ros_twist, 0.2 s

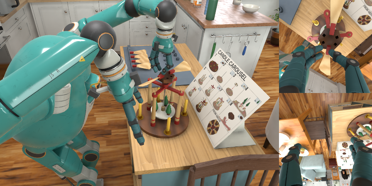R 334 -387 339, 34 0 -94, 0 100 0, 126, tips 0 -75 146, 12 74 147, -12 74 147. L 451 -52 285, -1 4 -100, 62 -79 -4, 14, tips 0 17 146, 12 -15 146, -12 -15 146. Base. Camera 304 -802 728, 7 80 -60, 100 -8 1

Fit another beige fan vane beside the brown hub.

right_twist: {linear: {x: 0.000, y: 0.000, z: 0.000}, angular: {x: 0.00, y: 0.00, z: 0.00}}
right_gripper: {position: 0.126}
right_thumb: {thumb_x: 0.000, thumb_y: 0.000, thumb_z: 0.000}
right_index: {index_x: 0.000, index_y: 0.000, index_z: 0.000}
right_middle: {middle_x: 0.000, middle_y: 0.000, middle_z: 0.000}
left_twist: {linear: {x: -0.024, y: 0.175, z: 0.051}, angular: {x: 0.00, y: -0.01, z: 0.76}}
left_gripper: {position: 0.023}
left_thumb: {thumb_x: 0.000, thumb_y: 0.010, thumb_z: -0.002}
left_index: {index_x: 0.000, index_y: -0.012, index_z: 0.000}
left_middle: {middle_x: 0.000, middle_y: -0.013, middle_z: 0.000}
cmd_vel: {linear: {x: 0.000, y: 0.000}, angular: {z: 0.00}}
